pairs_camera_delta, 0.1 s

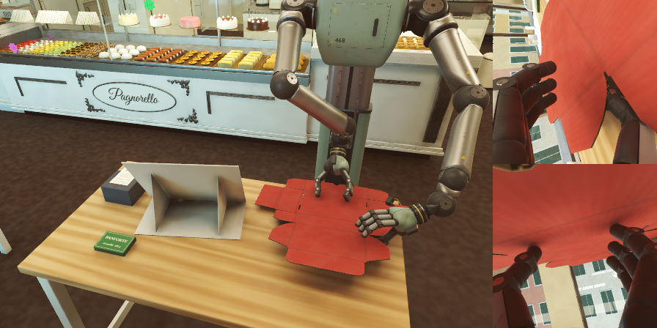R 314 110 1285, -21 92 -34, 89 4 -45, 84, tips 0 -52 145, 23 50 147, 0 50 147, -23 50 147. L 362 215 1061, -90 42 13, 42 73 54, 46, tips 0 33 145, 23 -31 147, 0 -31 147, -23 -31 147. Base. Camera 1642, -3 -83 -55

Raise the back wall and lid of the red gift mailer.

R: position x=+0 y=+8 z=+4 rotation rx=-0.6 ry=+0.2 rz=-0.2 grip=-1 thumb thumb_x=+0 thumb_y=+1 thumb_z=+0 index index_x=+0 index_y=+0 index_z=+0 middle middle_x=+0 middle_y=+0 middle_z=+0 ring ring_x=+0 ring_y=+0 ring_z=+0 | L: position x=+0 y=-1 z=+0 grip=-1 thumb thumb_x=+0 thumb_y=+0 thumb_z=+0 index index_x=+0 index_y=+0 index_z=+0 middle middle_x=+0 middle_y=+0 middle_z=+0 ring ring_x=+0 ring_y=+0 ring_z=+0 | base forward=+0 left=+0 turn_left=+0.0
